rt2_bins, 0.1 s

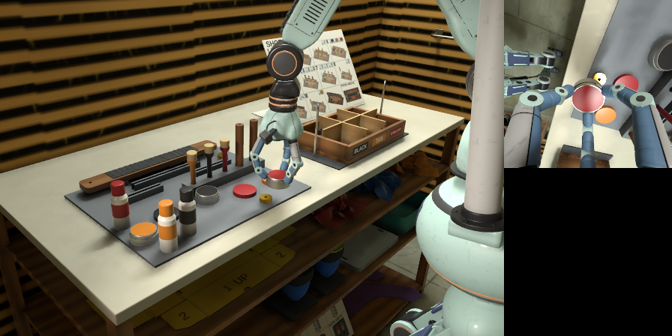R 326 213 82, 0 2 -100, 99 -14 0, 47, tips 0 -32 146, 27 16 146, -27 16 146. Base. Camera -285 911 527, 64 -64 -43, -70 -71 2

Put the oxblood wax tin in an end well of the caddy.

0 125 109 130 128 128 128 197 128 128 128 128 128 128 128 128 128 128 128 128
